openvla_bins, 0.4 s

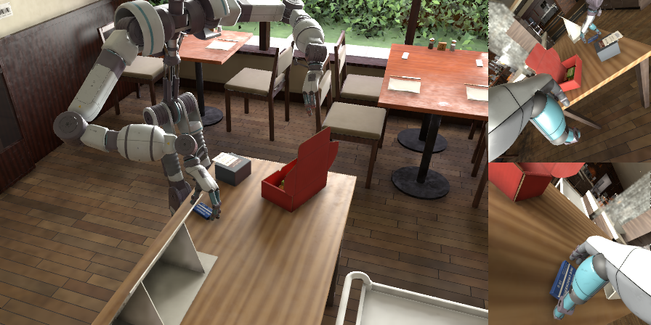R -155 176 1727, -13 92 37, 71 35 -61, 113, tips 21 -9 153, 30 125 154, 5 124 155. L 308 -249 2045, 14 85 51, 26 -53 81, 37, tips 21 -18 153, 22 -97 155, 9 -55 93. Base. Camera 1111, -1 -84 -54

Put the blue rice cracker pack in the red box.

128 129 129 129 128 128 241 128 128 128 128 128 128 128 128 128 128 128 128 128 128 128 80 128 128 128 128 128 128 128 128 128 128 128 128
